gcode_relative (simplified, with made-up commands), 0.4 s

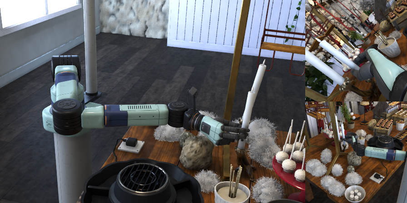R 132 786 183, -43 90 -8, 90 43 6, 14, tips 18 35 124, 23 64 126, 7 64 125, -10 43 56, -22 42 51. Camera 1235 935 747, -84 -36 -41, -41 91 4

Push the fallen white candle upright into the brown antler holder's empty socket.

G91 G1 X1.8 Y1.1 Z2.4 A0.0 B0.0 C0.0 S0.2
